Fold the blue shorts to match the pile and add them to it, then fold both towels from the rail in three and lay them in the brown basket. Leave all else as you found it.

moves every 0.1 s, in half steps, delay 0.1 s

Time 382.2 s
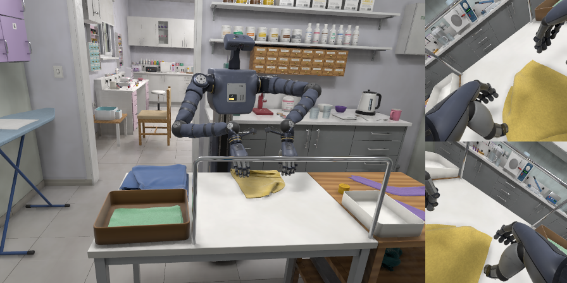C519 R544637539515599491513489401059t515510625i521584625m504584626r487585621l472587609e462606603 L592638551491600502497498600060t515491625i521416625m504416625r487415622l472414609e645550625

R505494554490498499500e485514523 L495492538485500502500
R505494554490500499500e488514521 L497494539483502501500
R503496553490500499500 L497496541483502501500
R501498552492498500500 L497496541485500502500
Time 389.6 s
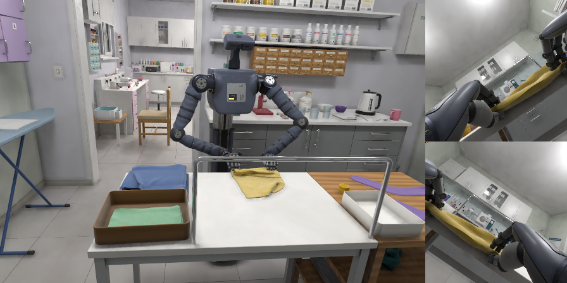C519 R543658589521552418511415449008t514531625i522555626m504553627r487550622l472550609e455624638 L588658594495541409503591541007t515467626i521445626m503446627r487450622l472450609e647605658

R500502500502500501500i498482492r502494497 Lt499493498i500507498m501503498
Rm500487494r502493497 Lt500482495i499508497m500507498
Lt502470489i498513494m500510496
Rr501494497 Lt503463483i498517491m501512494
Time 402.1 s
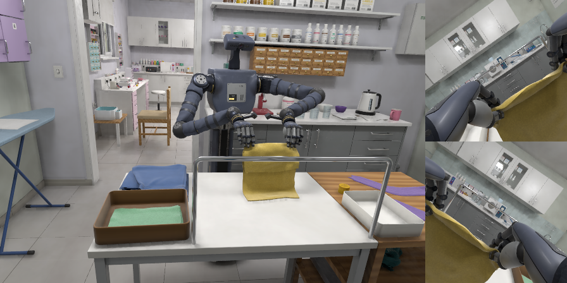C519 R548603536519582445515443419000t515537625i523554627m502549626r488544620l472549609e463608604 L593603539492582443499557582002t516465625i521449626m505447626r488456621l472451609e657559637

R496528534498500501500 L497528532498500499500
R497528532496500499500e485514523 L497528532496500499500e506518514
R497526532e485512523 L497528532
R496528534498500499500e488514526 L497526532498500499500
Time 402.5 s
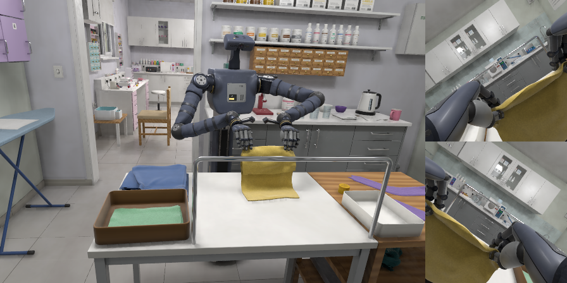C519 R547609543519580443514441421000t515537625i523554627m502549626r488544620l472549609e460611609 L593609546492580440499560580002t516465625i521449626m505447626r488456621l472451609e659564641

R496528534496500501500e488516528 L497528532496500499500
R496528534e488514526 L496528534
R496528534498500499500e488514526 L497528532498500501500
R497528532496500499500e490514528 L497528532496500501500
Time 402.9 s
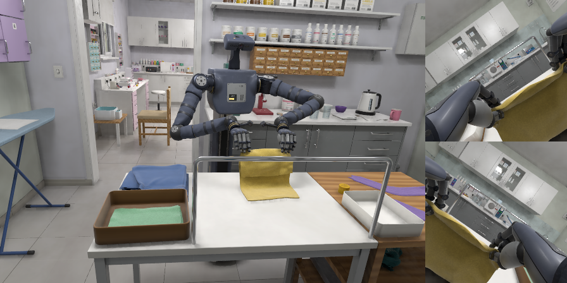C519 R547615550519579442515439422000t515537625i523554627m502549626r488544620l472549609e458615615 L592615553492579439499562579002t516465625i521448626m505447626r488455621l472451609e660569644

R497528532496500499500e490514528 L495530532496500499500
R496528534496500501500e490512528 L497528532496500499500
R496528534496500501500e490510528 L497528532496500499500
R496528534496500499500e489510530 L497528532496500499500
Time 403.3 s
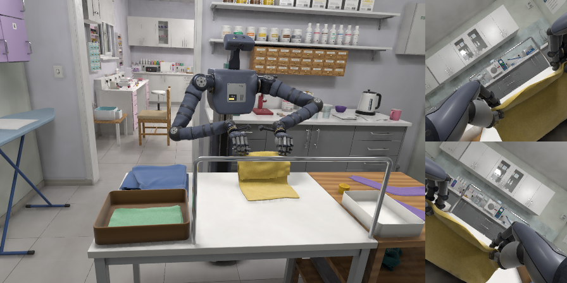C519 R546621557519577439515436424000t515537625i523554627m502549626r488544620l472549609e455618621 L591622560493577436499564577002t516465625i521448626m505447626r488455621l472451609e661574648

R496528534496502499500e491510531 L497528532496500501500
R496528534496500499500e492510529 L497528532496500501500
R497528532494500500500e490510528 L497530530496500499500
R497528532e492508527 L497530530496500499500
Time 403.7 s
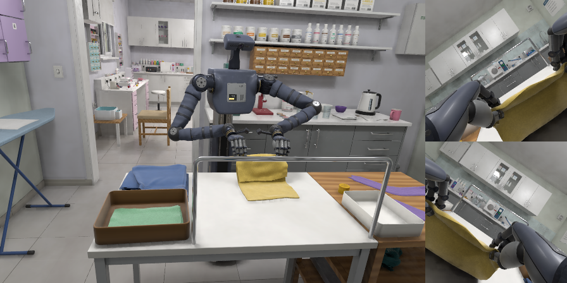C519 R545627565520575437514434426000t515537625i523554627m502549626r488544620l472549609e453620628 L590628567493574434499566575002t516465625i521448626m505447626r488455621l472451609e661579652

R497530532496500499500e492506527 L497528530494500498500
R497530532496500499500 L495528532
R497530532496500501500 L497530532496500501500
R497530532496500501500 L497530532496500501500
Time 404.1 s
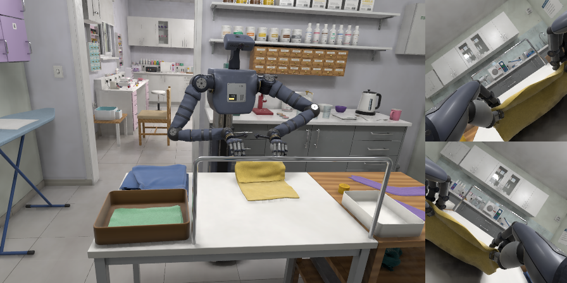C519 R545633571520573434514431428000t515537625i523554627m502549626r488544620l472549609e451621634 L590633573493573432500569573002t516465625i521448626m505447626r488455621l472451609e661584655

R497530532494500498500 L497530530496500499500
R495530532494500498500 L498530529494500498500
R497532532494500500500 L497532530494500500500
R497532530494500500500 L496532530492500500500
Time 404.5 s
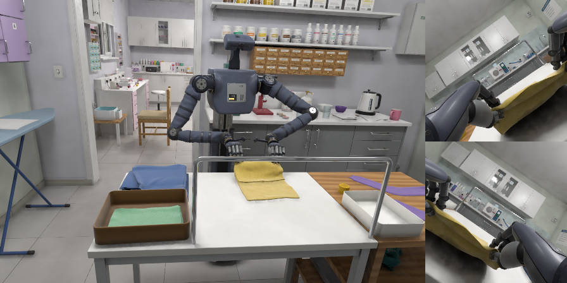C519 R544640578520570431513429431000t515537625i523555627m502549626r488544620l472549609e450623640 L589640579493570429500571570002t516465625i521448626m505447626r488455621l472451609e660589659

R498532529492500498500 L496532530492500500500e490522507
R496532530492500500500 L498532529492500500500
R496530528492500500500e501502511 L497532526492500498500
R497528524492500498500 L497530526492500498500
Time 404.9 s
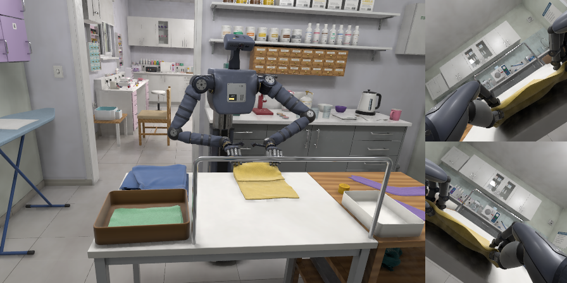C519 R543647585521565427513424436000t515537625i523555627m502550626r488544620l472549609e450624645 L589648587494565424500576565002t516465625i521448626m505447626r488455621l472451609e658594662

R498526520494500498500 L498526522494500500500
R498524520494500500500 L499524518494500500500
R497520516 L497520516
R498516514496500499500 L498516514496500499500
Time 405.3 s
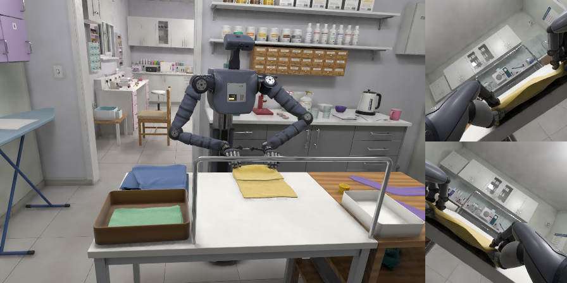C519 R543653590521561424513421440000t515538625i523555627m502550626r488544620l472549609e451624647 L588653591494561421501579561002t516464625i521448626m505446626r488455621l472451609e655598664

R499512510 L499512510496500499500
R500510508498500501500 L500510506
hold
L499502502
